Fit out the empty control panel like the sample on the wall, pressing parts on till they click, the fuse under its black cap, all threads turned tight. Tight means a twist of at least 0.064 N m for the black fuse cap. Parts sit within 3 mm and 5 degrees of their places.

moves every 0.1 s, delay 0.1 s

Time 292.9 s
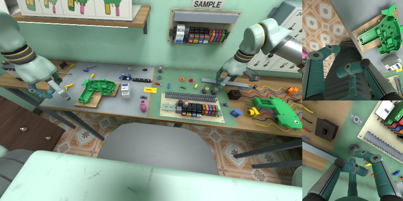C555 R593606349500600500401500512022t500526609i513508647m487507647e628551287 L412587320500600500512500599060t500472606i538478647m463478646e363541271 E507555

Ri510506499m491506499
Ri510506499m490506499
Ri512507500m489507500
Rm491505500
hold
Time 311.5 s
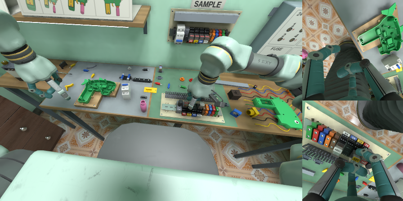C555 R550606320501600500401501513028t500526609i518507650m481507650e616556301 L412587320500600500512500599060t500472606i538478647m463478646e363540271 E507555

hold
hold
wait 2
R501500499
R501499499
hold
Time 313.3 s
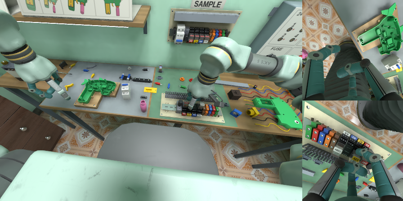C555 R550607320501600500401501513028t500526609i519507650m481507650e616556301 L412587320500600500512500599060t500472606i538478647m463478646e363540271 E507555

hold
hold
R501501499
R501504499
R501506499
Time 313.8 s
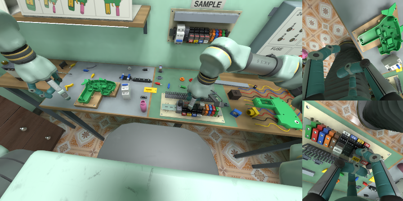C555 R550607320501600500401501513028t500526609i519507650m481507650e616557301 L412587320500600500512500599060t500472606i538478647m463478646e363540271 E507555

R501508499
R501509499
R502511499
R502513499
R501499500500500500500
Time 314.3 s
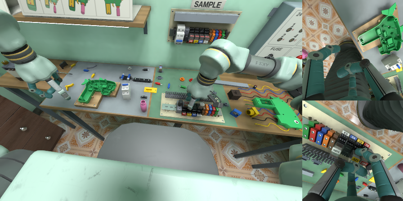C554 R550608321501600501401501513027t500526609i519505649m481505649e616558301 L412587320500600500512500599060t500472606i538478647m463478646e363540272 E507555

R502498499
hold
hold
Ri482498494
hold
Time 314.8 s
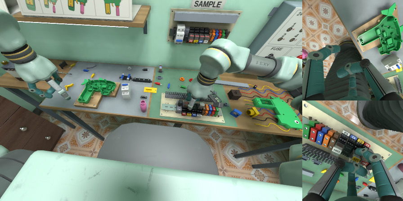C555 R550608320501600501401501513028t500526609i519506650m482506650e616557301 L412587320500600500512500599060t500472606i538478647m463478646e363540271 E507555

R501500498499500499500i497501499m502501499
R502500498i511507500m489507500
Ri510506499m490506499
Ri510505498m491506498
Ri507506499m493506499
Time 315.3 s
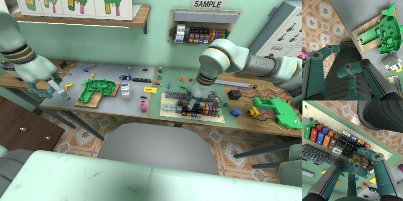C555 R550608320502600500401502513037t500526609i525510650m475510650e616557301 L412587320500600500512500599060t500472606i538478647m463478646e363540271 E507555

Ri503505499m497505499
Ri500504499m499504499
Ri499502499
Rm501501499
Ri500501499
hold
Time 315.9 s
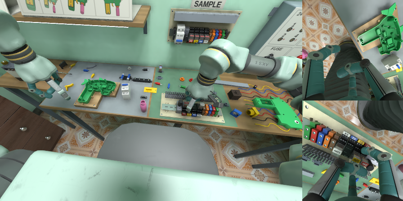C555 R550608320502600500401502513046t500526609i530516647m470517647e616557301 L412587320500600500512500599060t500472606i538478647m463478646e363540271 E507555

hold
hold
hold
R501487499
R502476500500498500500
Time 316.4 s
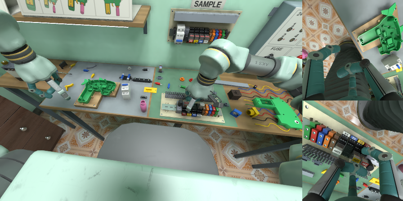C555 R550608320502600500401502513046t500526609i530516647m471517647e616557301 L412587320500600500512500599060t500472606i538478647m463478646e363540271 E507555

R508468504500487500500
R516470508500472500500
R524477513500458500500
R529485515500450500500
R530493517501446499500
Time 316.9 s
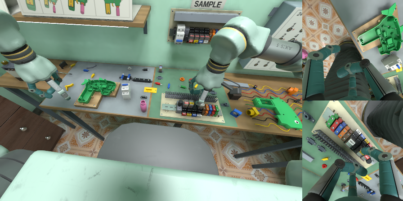C555 R556596323502600501403502477046t500526609i530516647m471517647e619547298 L412587320500600500512500599060t500472606i538478647m463478646e363540271 E507555

R529497517501445499500
R528500516502444498500
R527502515502443497500
R526503514503442497500
R525503513502443496500
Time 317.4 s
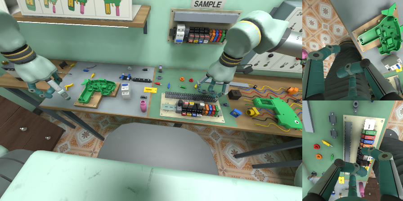C555 R569596332502600505463505407046t500526609i530516647m471517647e626540289 L412587320500600500512500599060t500472606i538478647m463478646e363540271 E507555

R524503513502443496500
R524502514502443495500
R523502514502442495500
R523502513502442494500
R523503512502442493500
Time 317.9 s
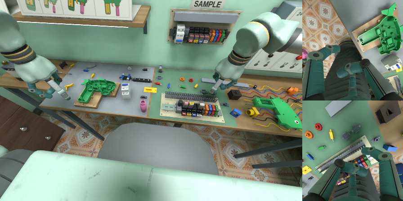C555 R580598339503599510549507413046t500526609i530516647m471517647e629537284 L412587320500600500512500599060t500472606i538478647m463478646e363541271 E507555

R523504513502443492500
R523504513502443492500
R524504513501443492500
R525503513501443491500
R525504514501443490500
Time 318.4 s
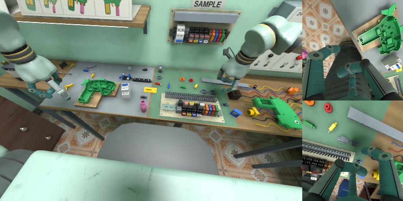C555 R590600345504599515599498484046t500526609i530516647m471517647e631536281 L412587320500600500512500599060t500472606i538478647m463478646e363540271 E507555

R525505514501444490500
R525506515501444490500
R527508516502445489500
R528510516502446488500
R528511516502449489500
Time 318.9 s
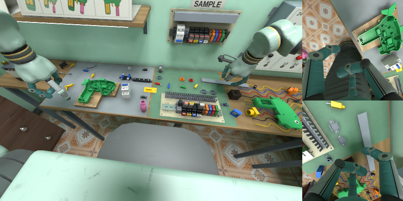C555 R602604353505598521575483564046t500526609i530516647m471517647e632536279 L412587320500600500512500599060t500472606i538478647m463478646e363541271 E507555

R527511516501453489500
R524511514501460490500
R519511512501467492500
R513510509501477494500
R508509506501486497500
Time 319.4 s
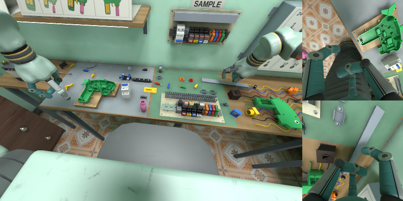C555 R612609359504597525524475594046t500526609i530516647m471517647e632539279 L412587320500600500512500599060t500472606i538478647m463478646e362540271 E507555

R504506502501494498500
hold
hold
hold
hold
hold
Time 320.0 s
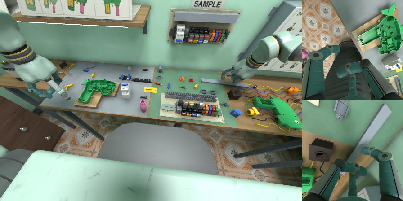C555 R613611360505597526518474595046t500526609i530516647m471517647e633540280 L412587320500600500512500599060t500472606i538478647m463478646e362541271 E507555

hold
R500506504
R501513508
R501519509
R501517506
R501513502
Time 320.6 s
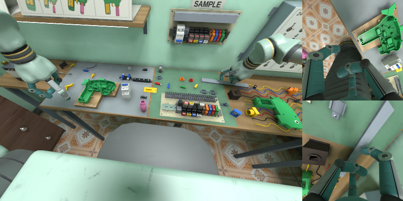C555 R613616363505597525518474595046t500526609i530516647m471517647e631543283 L412587320500600500512500599060t500472606i538478647m463478646e363540271 E507555

R500507500
R500504499
R500504499i500501500m499501500
R499504497
R497504495499499500500m499501500
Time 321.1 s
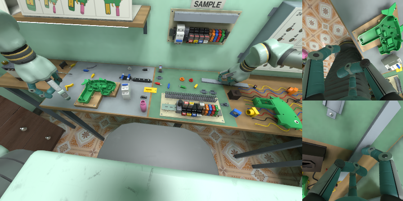C555 R613619364505596526518473595046t500526609i529517646m471517646e631544283 L412587320500600500512500599060t500472606i538478647m463478646e363541271 E507555

R496504493
R495503491i501499501m500499501e500496499
R493503489i503496501m502496501e501498498
R493503488i505494502m503493501e501498498
R493503487
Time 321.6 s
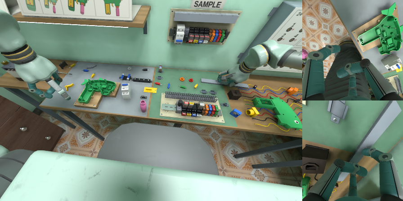C555 R611619361505596527517473595048t500526609i528519647m469520647e632543282 L412587320500600500512500599060t500472606i538478647m463478646e363541271 E507555

R493504487
R493504487
R493505487
R493505487
R494505488
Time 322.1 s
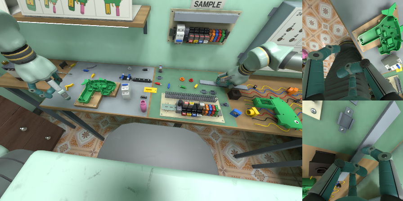C555 R608618357505596527517473595047t500526609i531517648m471516648e633542279 L412587320500600500512500599060t500472606i538478647m463478646e363540271 E507555

R495505489
R496505490
R497504492
R499503494
R500500496
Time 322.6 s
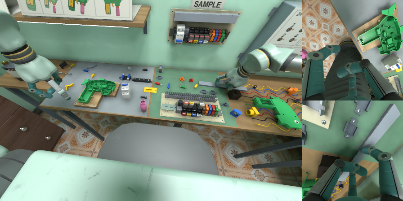C555 R606618354505596527517473595047t500526609i531516648m471516648e634542278 L412587320500600500512500599060t500472606i538478647m463478646e363540271 E507555

R501496497
R500488495
R500482495i496503497m498504498
R499483495i496503498m499504499
hold
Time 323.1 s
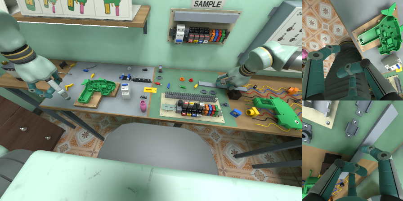C555 R605614353505597526518474595045t500526609i530516647m472515647e634539277 L412587320500600500512500599060t500472606i538478647m463478646e362540271 E507555

hold
Ri501500500
hold
R500498500500502500500
R500493502501508501500
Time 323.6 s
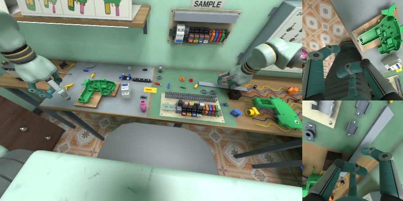C555 R605613352505597525518474595046t500526609i529517646m471517646e634539277 L412587320500600500512500599060t500472606i538478647m463478646e363540271 E507555

R500488505502513501500
R500489504502512501500
hold
hold
hold
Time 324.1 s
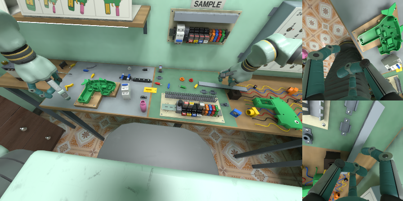C555 R605610354507596526530473591046t500526609i529517646m471517646e633538278 L412587320500600500512500599060t500472606i538478647m463478646e363540271 E507555

hold
Rt500499501i500500501
Rt500490515i506504503m494504503
Rt500465534i519511504m480511504
Rt500421539i532519502m467519502
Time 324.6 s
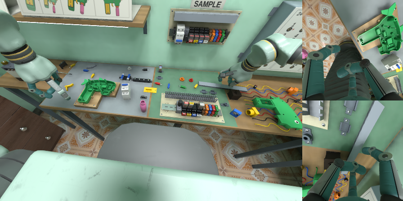C555 R605610354507596526530473591049t500515625i536521649m465521649e633538278 L412587320500600500512500599060t500472606i538478647m463478646e363540271 E507555

Rt500405522i535520498m465520498
Rt500434507i525514496m475514496
Rt500463494
Rt500487496
hold
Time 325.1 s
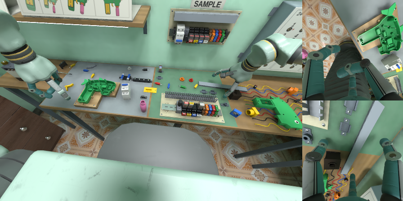C555 R605610354507596526530473591142t500421648i570540647m430540647e633538278 L412587320500600500512500599060t500472606i538478647m463478646e363540271 E507555

R500498499500502500500t500502499i498499499m502499499
R499493500502515502500t500516500i490495500m510495500
R498486502505532504500t500513500i490494500m510494500
R497481500508547507500t500509500i490494500m510495500
R496481497510554509500t500504499i491495499m509495499
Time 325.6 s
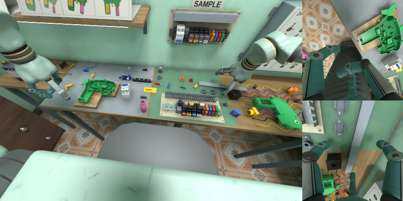C555 R605607355512595528559471575121t500433647i560535647m440535647e633537278 L412587320500600500512500599060t500472606i538478647m463478646e362540271 E507555

R496485494511557510500t500503499i491495499m509495499
R496488493512558510500t500504500i490494500m509494500
R496491493513558511500t500506500i489494500m510494500
R496492493514558511500t500508500i489494500m511493500
R497493494515558512500t500508500i489494500m510494500
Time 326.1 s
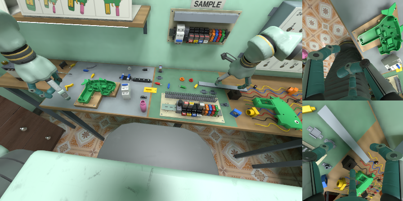C555 R604602353522593530597476504097t500439647i547527647m453527647e633537279 L412587320500600500512500599060t500472606i538478647m463478646e363540271 E507555

R497494495515557511500t500508500i490494495m511494496
R497496498516557511500t500508500i490494491m511494492
R497498500516557511500t500508500i489493487m511494488
R498501502516558511500t500510497i496497494m504498494
R499503504516558510500t500512492i496498494m503498494
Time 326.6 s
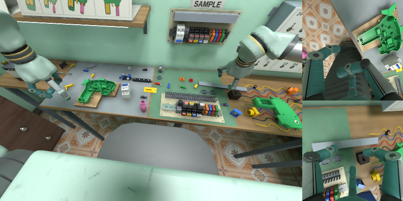C555 R603600352533590527557504418060t500454646i529517635m470517636e630541284 L412587320500600500512500599060t500472606i538478647m463478646e363540271 E507555

R499505506517558508500t500512490m502499497
R499506507517557507500t500510490i499500500m501499499
R498507507518557506500t500509497i493496496m507496496e483508522
R498507508519557505500t500497503i500500499m501500499e481499521
R499508508520556503500t500499501i501500500m500500499e479494521
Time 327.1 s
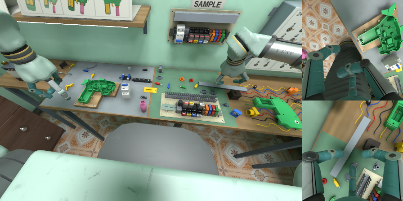C555 R602604355543589517471531409043t500468637i524514631m475514632e623544292 L412587320500600500512500599060t500472606i538478647m463478646e363541271 E507555

R500510508521556502500t500500497e478496521
R502511509521553501500i502501501e479500520
R504513509520549500500t500501497e480503519
R507513507518542498500t500500498e484506515
R509512505515534497500e487506512
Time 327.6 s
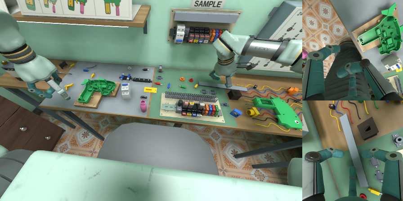C555 R603609359551586506419550469048t500468634i528516633m473516633e615543300 L412587320500600500512500599060t500472606i538478647m463478646e363540271 E507555

R509509503511524498500e491504508
R508507501508516498500e494502505
R505504500505509499500
hold
hold
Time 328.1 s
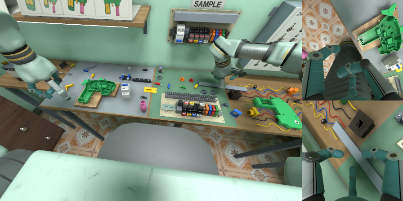C555 R606612360555584502416555497048t500468633i528516633m473516633e613544302 L412587320500600500512500599060t500472606i538478647m463478646e363541271 E507555

hold
R507509499500502500500
R512518499499503500500
R516524499499503500500
R514520499
R509513499
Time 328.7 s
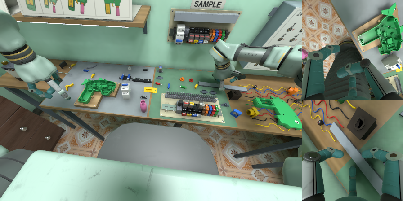C555 R609618360555584500416555499048t500468633i528516633m473516633e613548302 L412587320500600500512500599060t500472606i538478647m463478646e363541271 E507555

hold
R501500499
hold
Rm499501500
Rt500504500i496498500m503498500
Rt500512500i489494500m510494500
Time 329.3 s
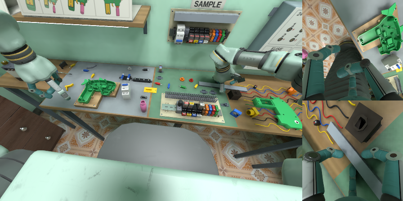C555 R612621360555584500416555499048t500468633i528516633m473516632e614550302 L412587320500600500512500599060t500472606i538478647m463478646e363541271 E507555

Rt500511500
Rt500506500i495497500m504498500
Rt500503499i500501499m499501499
Rt500498499i497499498m503500498
Rt500500499i493497497m507497497
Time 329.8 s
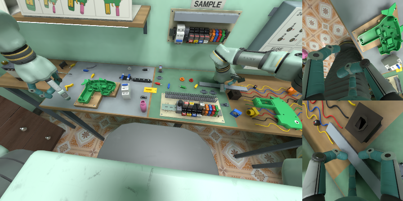C555 R612621360555584500416555499032t500479632i522512633m477512633e614550302 L412587320500600500512500599060t500472606i538478647m463478646e363541271 E507555

Rt500502498i490495495m510495496
Rt500505497i488495493m512494494
Ri488496494
hold
Rt500501500m511498495
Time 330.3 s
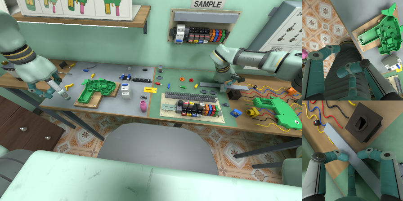C555 R612621360555584500416555499026t500482629i522508633m479507632e614550302 L412587320500600500512500599060t500472606i538478647m463478646e363541271 E507555

hold
hold
hold
hold
hold
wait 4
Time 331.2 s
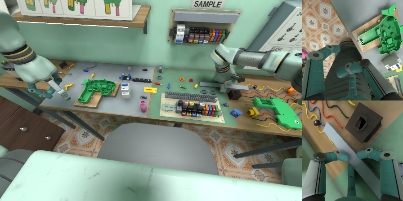C555 R612621360555584500416555499026t500483629i521508633m479507632e614550302 L412587320500600500512500599060t500472606i538478647m463478646e363541271 E507555

hold
hold
hold
hold
hold
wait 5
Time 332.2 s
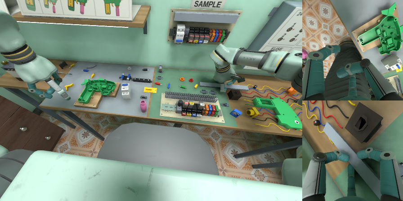C555 R612621360555584500416555499026t500483629i521508633m479507632e614550302 L412587320500600500512500599060t500472606i538478647m463478646e363541271 E507555

hold
hold
hold
hold
hold
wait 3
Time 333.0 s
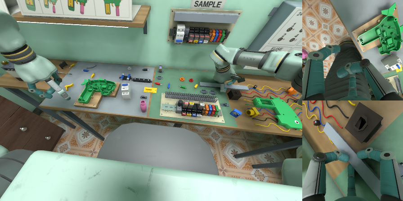C555 R612621360555584500416555499026t500483629i521508633m479507632e614550302 L412587320500600500512500599060t500472606i538478647m463478646e363541271 E507555

hold
hold
hold
hold
hold
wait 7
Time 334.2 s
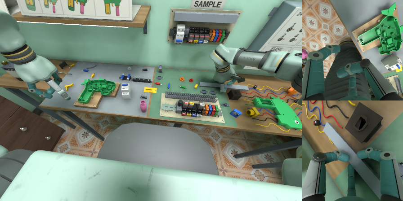C555 R612621360555584500416555499026t500483629i521508633m479507632e614550302 L412587320500600500512500599060t500472606i538478647m463478646e363541271 E507555

hold
hold
hold
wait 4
R500491499
R497481498
